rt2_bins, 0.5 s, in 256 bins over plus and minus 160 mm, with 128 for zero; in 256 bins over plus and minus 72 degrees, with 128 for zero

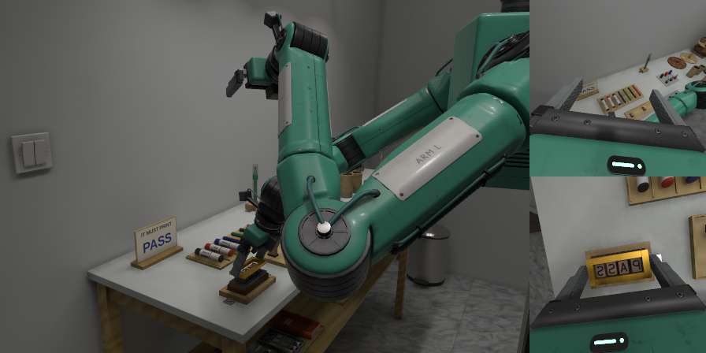R 585 52 919, 41 -10 -91, -25 -97 0, 99. L 555 82 1336, 62 -68 -39, -76 -65 -6, 110. Camera 263 947 1377, 29 -93 -24, -95 -30 1

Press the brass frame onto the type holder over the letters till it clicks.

0 128 128 117 128 128 128 48 128 128 128 128 128 128 0
